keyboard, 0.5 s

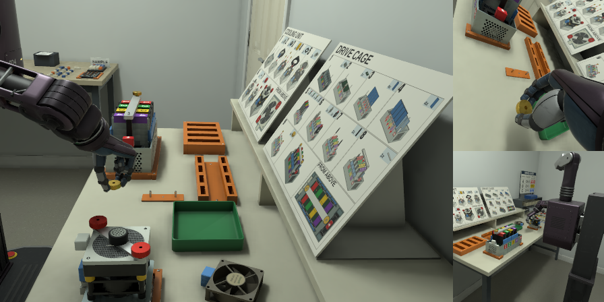R -198 346 668, 0 100 0, 56 0 83, 19, tips 13 22 105, 20 54 105, 6 54 105, -8 34 48, -18 34 43. Base. Camera 458, 2 37 93, 100 -6 0

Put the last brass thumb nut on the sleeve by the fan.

> a1 r34 w6 q2 x15 ring -1 1 -1 little 0 1 0
